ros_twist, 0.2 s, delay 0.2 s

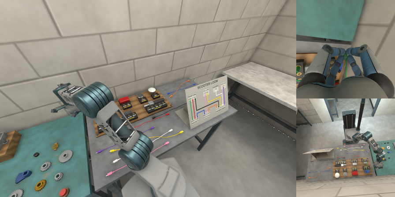R 694 320 981, 46 11 -88, 78 -53 34, 15, tips 0 -15 156, 15 0 156, 0 19 157, -19 0 157. Base. Head -28 42. Camera 14 124 1555, 65 -34 -67, -46 -89 0

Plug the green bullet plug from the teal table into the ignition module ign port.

twist: {linear: {x: -0.019, y: -0.114, z: -0.036}, angular: {x: -0.87, y: -0.05, z: 0.18}}
gripper: {position: 0.000}
thumb: {thumb_x: 0.000, thumb_y: 0.000, thumb_z: 0.000}
index: {index_x: 0.000, index_y: 0.000, index_z: 0.000}
middle: {middle_x: 0.000, middle_y: 0.000, middle_z: 0.000}
ring: {ring_x: 0.000, ring_y: 0.000, ring_z: 0.000}
cmd_vel: {linear: {x: 0.000, y: 0.000}, angular: {z: 0.00}}
head: {pan: 0.00, tilt: 0.00}
